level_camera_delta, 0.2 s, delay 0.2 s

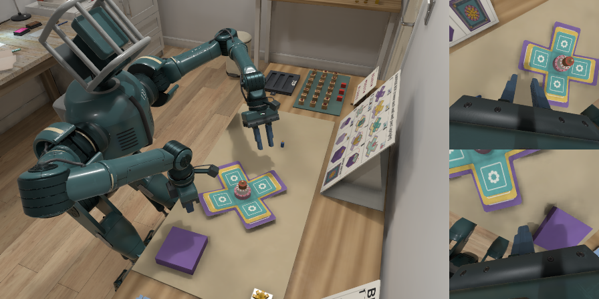R -124 758 619, 5 100 3, 37 1 -93, 0. L 112 725 852, 18 88 -44, -93 0 -38, 29. Base. Camera 837, -2 66 75, 100 3 0

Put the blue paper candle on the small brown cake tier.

R500500500 L554522580499500499500
